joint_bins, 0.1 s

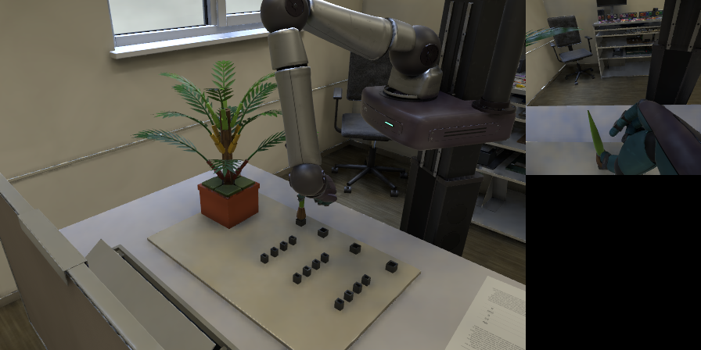R joints -4 74 20 108 -53 66 -111, 302 -33 118, 17 -62 -77, -96 -27 1, 14, tips 15 27 124, 15 67 126, 7 43 74, -10 40 66, -22 39 59. Torso joints 825. Base. Camera 666 879 673, -22 -86 -45, -97 25 -1

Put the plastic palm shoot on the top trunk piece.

128 128 128 128 128 128 128 35 128 128 128 128 128 128 128 128 128 128 128 128 128 128 128 128 128 128 128
